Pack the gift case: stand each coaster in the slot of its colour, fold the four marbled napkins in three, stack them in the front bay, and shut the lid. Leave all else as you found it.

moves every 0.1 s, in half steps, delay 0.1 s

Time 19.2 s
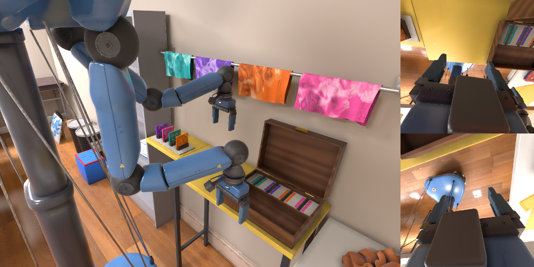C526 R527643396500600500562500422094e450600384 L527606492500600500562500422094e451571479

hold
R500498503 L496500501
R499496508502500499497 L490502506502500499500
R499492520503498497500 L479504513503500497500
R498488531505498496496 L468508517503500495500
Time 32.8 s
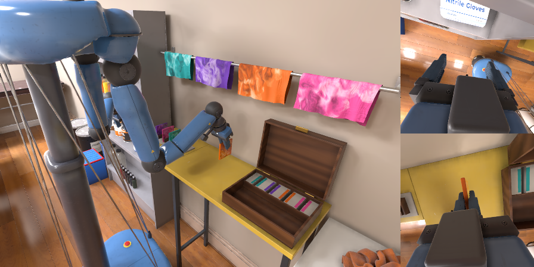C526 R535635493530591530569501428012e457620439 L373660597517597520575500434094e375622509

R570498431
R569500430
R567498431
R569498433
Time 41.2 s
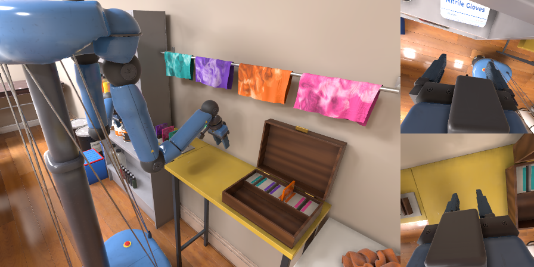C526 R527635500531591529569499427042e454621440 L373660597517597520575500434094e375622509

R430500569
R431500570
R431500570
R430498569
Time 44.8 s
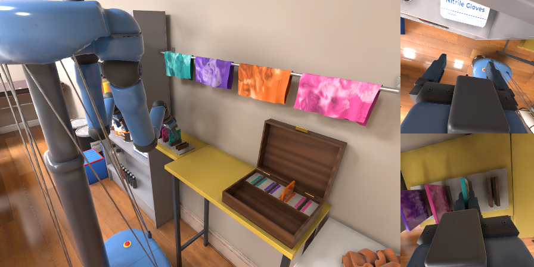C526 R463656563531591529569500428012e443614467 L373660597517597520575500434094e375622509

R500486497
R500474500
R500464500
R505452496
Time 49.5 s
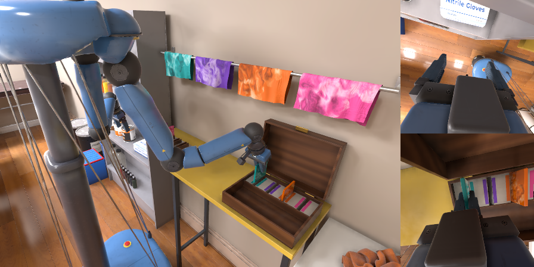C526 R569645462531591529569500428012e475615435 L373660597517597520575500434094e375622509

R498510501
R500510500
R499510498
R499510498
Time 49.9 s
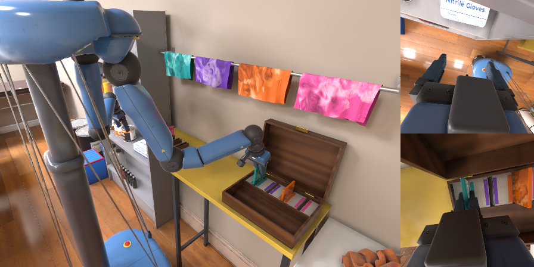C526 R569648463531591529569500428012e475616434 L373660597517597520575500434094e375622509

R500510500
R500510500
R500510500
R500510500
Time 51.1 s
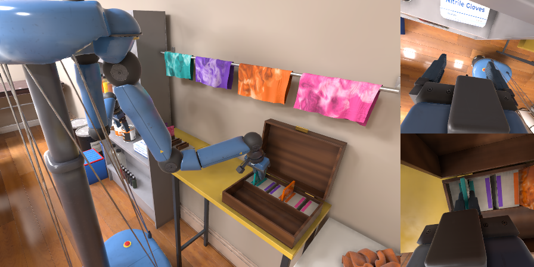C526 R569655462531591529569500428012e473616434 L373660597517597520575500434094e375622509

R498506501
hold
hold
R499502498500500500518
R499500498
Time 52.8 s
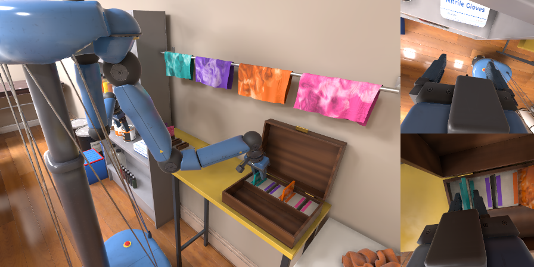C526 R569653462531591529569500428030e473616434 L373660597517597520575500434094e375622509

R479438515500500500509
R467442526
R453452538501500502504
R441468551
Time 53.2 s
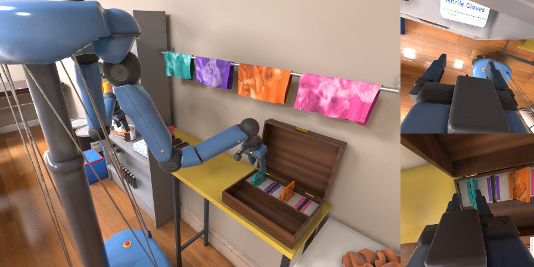C526 R564640466531591529569499428039e473616435 L373660597517597520575500434094e375622509

R433482560
R431492567
R428498570
R427500571
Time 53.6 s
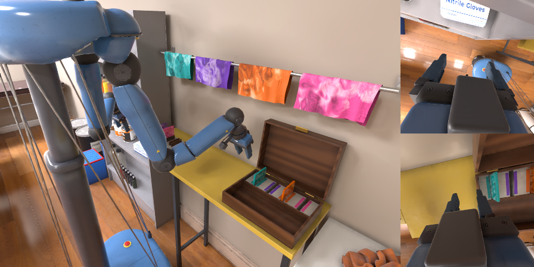C526 R550635478531591529569500427043e465619438 L373660597517597520575500434094e375622509

R428500570
R430500571
R430500571
R428498570
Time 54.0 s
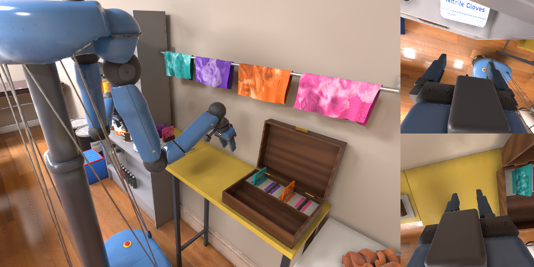C526 R534635494531591529569500427043e457620440 L373660597517597520575500434094e375622509

R428500570
R427500571
R427500571
R428500570
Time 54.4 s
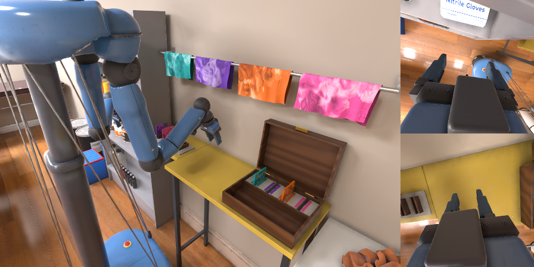C526 R518635510531591529569500427043e453621442 L373660597517597520575500434094e375622509

R431500570
R430500571
R427500571
R427498571
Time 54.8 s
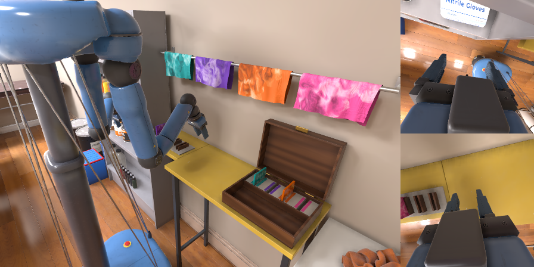C526 R502635526531591529569500427043e451620447 L373660597517597520575500434094e375622509

R428498570
R428498570
R428500570
R428500570
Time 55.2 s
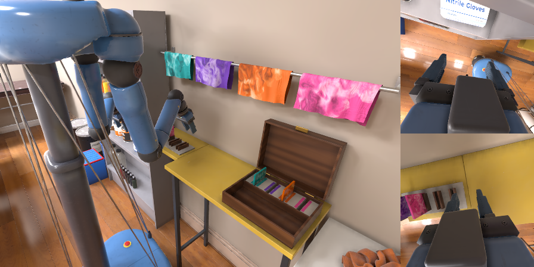C526 R486635541531591529569500427043e449618456 L373660597517597520575500434094e375622509

R428500570
R428500570
R428500570
R431502567
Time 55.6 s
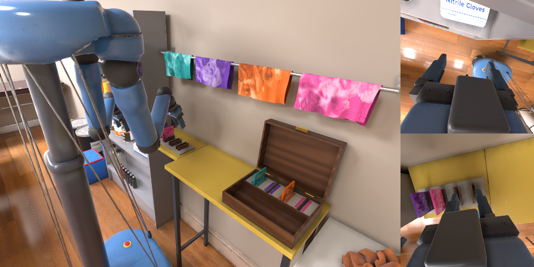C526 R470635557531591529569500427043e445614467 L373660597517597520575500434094e375622509

R436508561
R445518553
R454528542
R468540527
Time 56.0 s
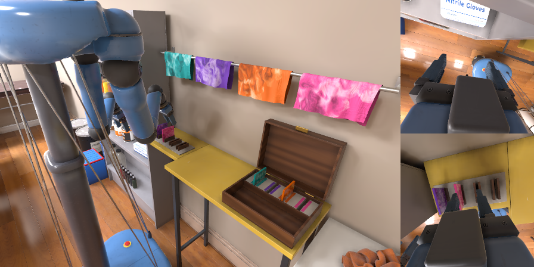C526 R456637571531591529569500427043e440609478 L373660597517597520575500434094e375622509

R480548517
R491550508
R497548503
R498544501
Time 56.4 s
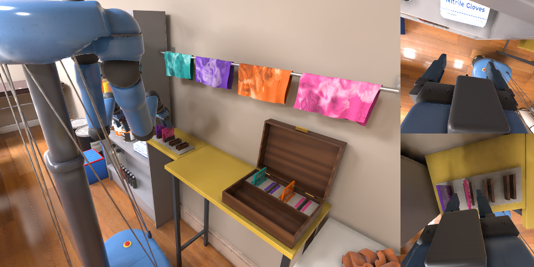C526 R451647575531591529569500428043e438607480 L373660597517597520575500434094e375622509

R500536500
R500526500
R500516500
R500506500
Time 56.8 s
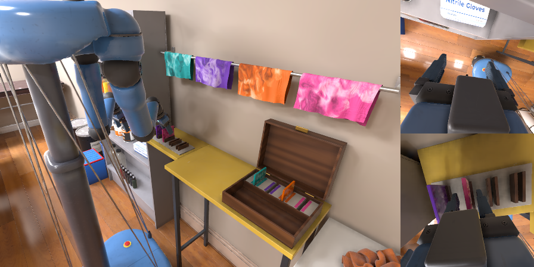C526 R451656576530591529569500428043e438608479 L373660597517597520575500434094e375622509

hold
hold
R502500499499500498460
R502500499499500498460
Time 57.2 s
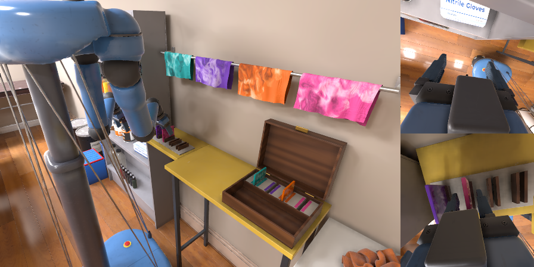C526 R451657576530591529569500428043e438608479 L373660597517597520575500434094e375622509

R499498498500500500460
hold
hold
R500500500500500500468
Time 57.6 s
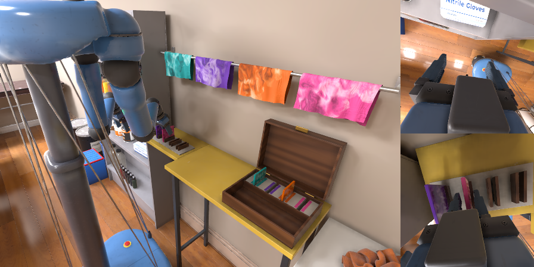C526 R451656576531591529569500428025e438608479 L373660597517597520575500434094e375622509

hold
hold
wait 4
R500494500
R500486500
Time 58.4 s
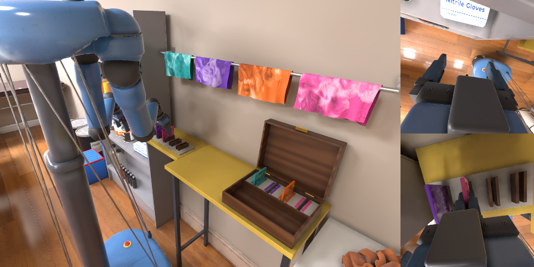C526 R451656576531591529569500428012e438608479 L373660597517597520575500434094e375622509

R500476500
R500464500
R502448499
R505438496
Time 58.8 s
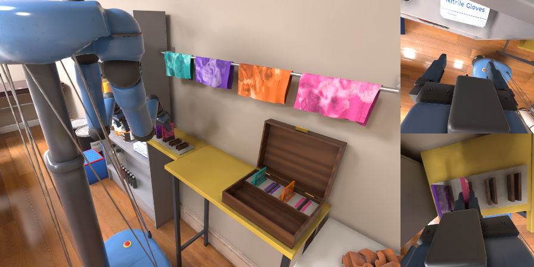C526 R451650576531591529569500428012e438608479 L373660597517597520575500434094e375622509

R510432494
R516430488
R526436478
R537446466
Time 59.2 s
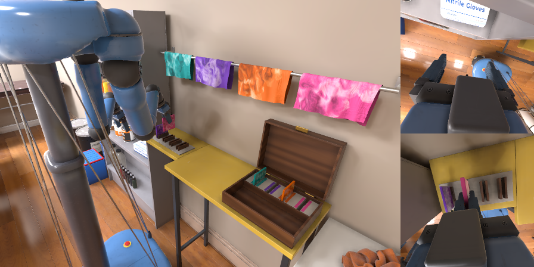C526 R454635573531591529569500428012e439607480 L373660597517597520575500434094e375622509

R547462454
R557476443
R566488435
R569496430
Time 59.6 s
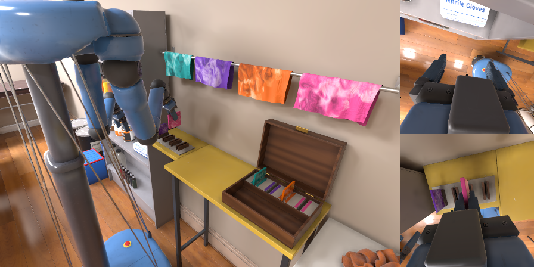C526 R465628563530591530569500428012e443610475 L373660597517597520575500434094e375622509

R570500429
R570500429
R572500427
R572500427
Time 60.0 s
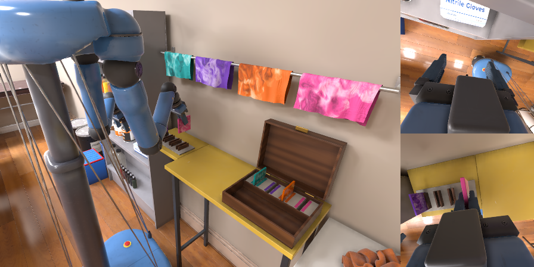C526 R481628547530591529569500428012e448615464 L373660597517597520575500434094e375622509

R572500430
R572500430
R572500427
R570498429
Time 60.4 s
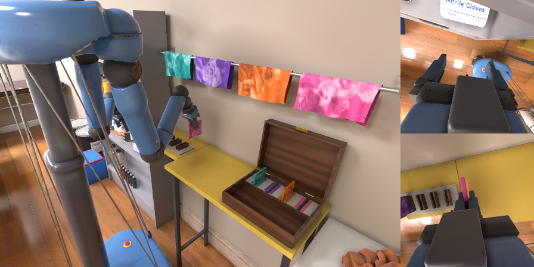C526 R497628531530591529569500428012e451618454 L373660597517597520575500434094e375622509

R570498429
R570500429
R570500429
R572500427
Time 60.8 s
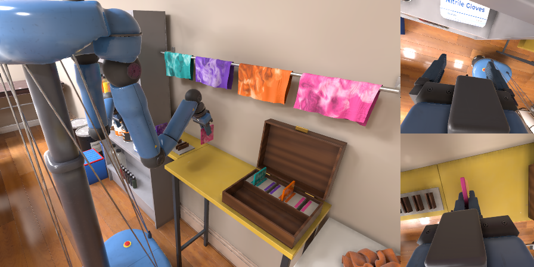C526 R513628515530591529569500428012e454620446 L373660597517597520575500434094e375622509

R572498427
R570498429
R570498429
R570498429
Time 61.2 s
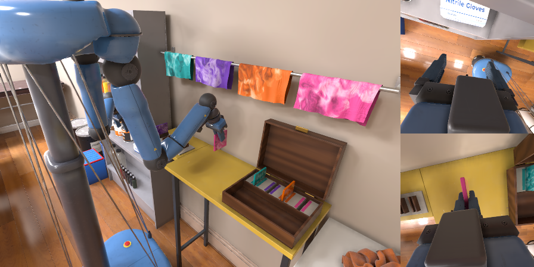C526 R528628499530591529569500428012e457620442 L373660597517597520575500434094e375622509

R570500429
R573498429
R573498429
R570498429
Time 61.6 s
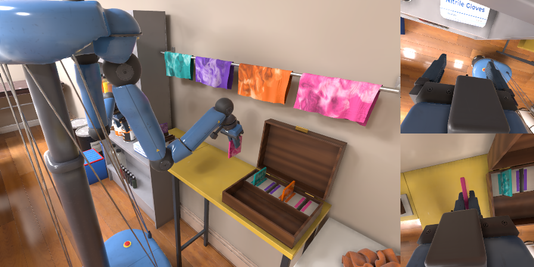C526 R545628483530591529569500428012e464619440 L373660597517597520575500434094e375622509

R570500429
R570498429
R570498429
R570498429
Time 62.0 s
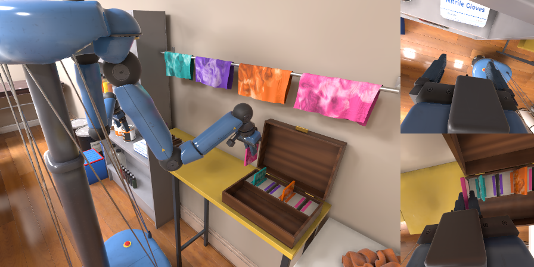C526 R560628467530591529569500428012e474616437 L373660597517597520575500434094e375622509

R570498429
R570498429
R570498429
R570498429
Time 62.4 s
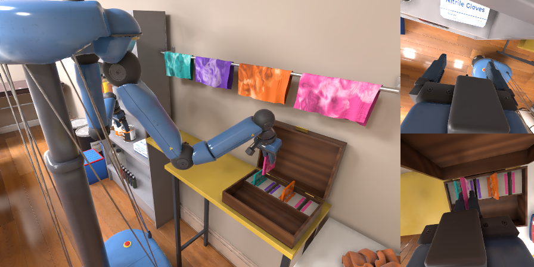C526 R576628451530591529569500428012e485611432 L373660597517597520575500434094e375622509

R570498429
R569500430
R564504437
R556510446
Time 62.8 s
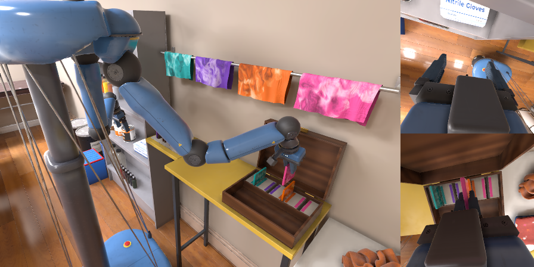C526 R592628436530591529569500428012e497603426 L373660597517597520575500434094e375622509

R546520458
R536530469
R526538481
R518542490
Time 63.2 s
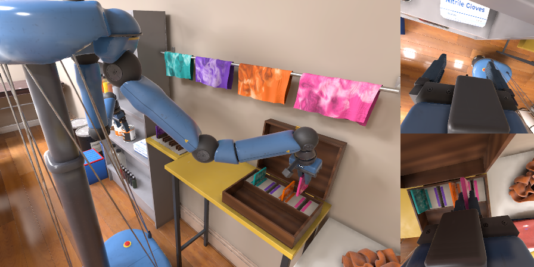C526 R602634427531591529569500428012e505595421 L373660597517597520575500434094e375622509

R510540496
R507532499
R504520499
R503512500
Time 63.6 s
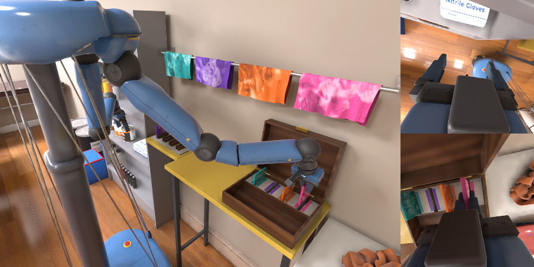C526 R604642426531591529569500428012e507594420 L373660597517597520575500434094e375622509

hold
R500500500
hold
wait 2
R500504500
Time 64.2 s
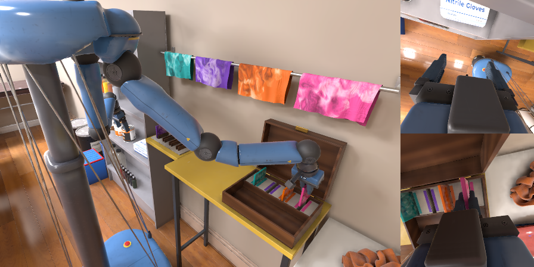C526 R604644426531591529569500428012e507593420 L373660597517597520575500434094e375622509

R498508501
R498510501
R500510500
R499510498
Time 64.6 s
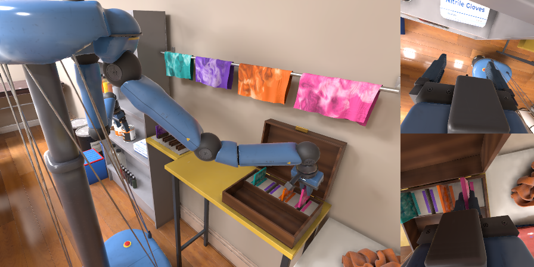C526 R604646426531591529569500428012e507593420 L373660597517597520575500434094e375622509

R499508498
R498510501
R500510500
R500510500
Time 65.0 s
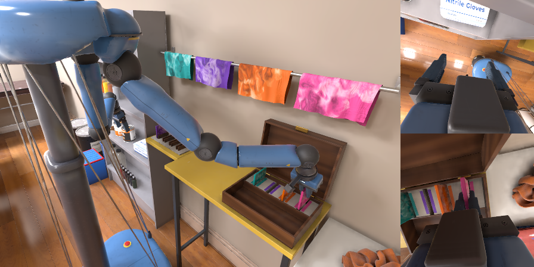C526 R604648426531591529569500428012e507593420 L373660597517597520575500434094e375622509

R500508500
R500510500
R497510500
R499510498
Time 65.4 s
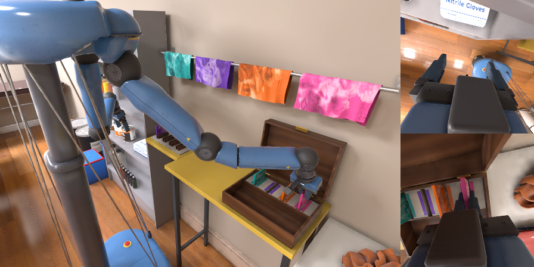C526 R604651426531591529569500428012e507593420 L373660597517597520575500434094e375622509

R500510500
R500508500
R498510501
R500510500
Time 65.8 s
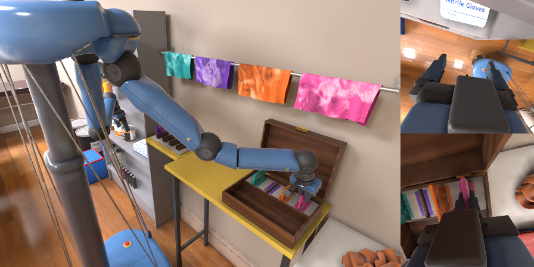C526 R604653426531591529569500428012e507593420 L373660597517597520575500434094e375622509

R500510500
R499510498
R499510498
R500508500
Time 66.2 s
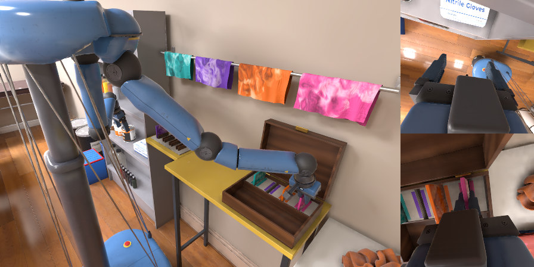C526 R604656426531591529569500428012e508593420 L373660597517597520575500434094e375622509

R500504500
hold
hold
R500500500500500500518
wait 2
